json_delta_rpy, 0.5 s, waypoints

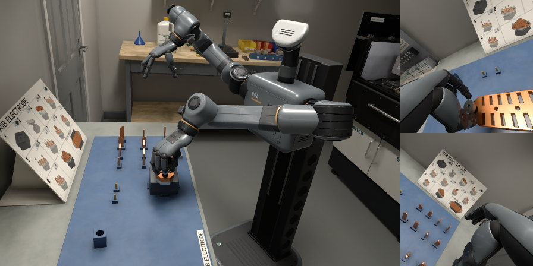R 453 -280 306, 0 0 -100, 95 -31 0, 96, tips 17 -13 122, 29 106 123, 6 107 125, -18 107 121. L 597 94 126, -1 -1 -100, -99 -12 1, 17, tips 17 -23 123, 26 -69 125, 6 -44 75, -13 -40 66. Base. Camera 939 779 650, -49 -74 -45, -85 51 9

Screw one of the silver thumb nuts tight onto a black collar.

{"right": {"position": {"x": 0.2, "y": -0.1, "z": -0.3}, "rotation": {"roll": 0.1, "pitch": -0.3, "yaw": 0.9}}, "left": {"position": {"x": -4.1, "y": -1.0, "z": 0.0}, "rotation": {"roll": 1.1, "pitch": -0.5, "yaw": 66.8}, "grip": 0.19, "thumb": {"thumb_x": -0.1, "thumb_y": -0.4, "thumb_z": 0.0}, "index": {"index_x": -0.4, "index_y": -0.1, "index_z": 0.0}, "middle": {"middle_x": 0.0, "middle_y": -0.1, "middle_z": -0.3}, "ring": {"ring_x": -0.1, "ring_y": 0.0, "ring_z": 0.1}}}
